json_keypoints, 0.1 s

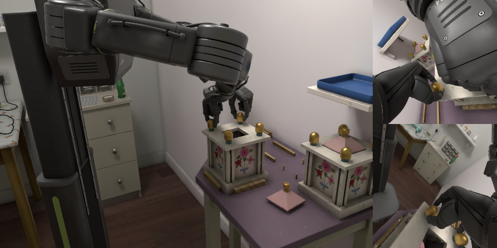R 350 54 177, 1 -1 -100, -51 86 -1, 8, tips 13 25 104, 14 56 105, 5 36 59, -8 33 53, -18 33 48. L 439 101 177, -1 1 -100, -78 62 1, 8, tips 13 -26 104, 13 -56 105, 5 -36 59, -8 -34 53, -18 -33 48. Base. Camera 352 -877 555, -8 92 -37, 100 6 -6
{"right": {"points": [349.3, 55.5, 296.9, 357.7, 41.9, 177.1, 343.1, 66.3, 176.7], "thumb": [13.1, 24.9, 103.6], "index": [13.5, 55.6, 104.7], "middle": [5.5, 36.4, 59.4], "ring": [-7.9, 33.4, 53.2], "little": [-17.8, 33.0, 47.7]}, "left": {"points": [440.2, 100.1, 296.5, 428.2, 109.8, 176.7, 450.0, 92.3, 176.4], "thumb": [12.9, -25.7, 103.8], "index": [12.7, -56.4, 104.6], "middle": [5.1, -36.1, 59.1], "ring": [-8.0, -33.6, 53.0], "little": [-18.0, -33.1, 47.6]}, "base": [0.0, 0.0, 0.000]}

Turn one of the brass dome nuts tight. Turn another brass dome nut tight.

{"right": {"points": [347.8, 54.5, 298.4, 348.0, 43.6, 178.5, 347.2, 63.6, 178.3], "thumb": [14.1, 42.4, 97.7], "index": [15.5, 37.6, 98.7], "middle": [5.5, 36.4, 56.4], "ring": [-8.0, 33.5, 51.0], "little": [-16.8, 33.0, 45.7]}, "left": {"points": [440.5, 101.8, 297.9, 436.4, 111.3, 177.9, 444.1, 92.9, 177.9], "thumb": [14.8, -45.4, 96.9], "index": [15.2, -39.1, 98.8], "middle": [5.1, -36.1, 56.1], "ring": [-8.0, -33.6, 51.0], "little": [-17.0, -34.1, 45.6]}, "base": [0.1, 0.1, 0.000]}
